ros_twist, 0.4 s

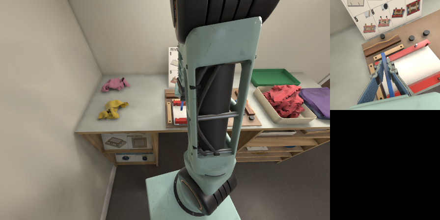R 494 -118 143, 54 -22 -81, -38 -93 0, 11. Base. Camera -6 117 669, 62 -15 -77, -24 -97 0

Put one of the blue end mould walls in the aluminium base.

twist: {linear: {x: -0.023, y: 0.074, z: -0.085}, angular: {x: 0.01, y: -0.01, z: 0.38}}
gripper: {position: 0.000}
cmd_vel: {linear: {x: 0.000, y: 0.000}, angular: {z: 0.000}}
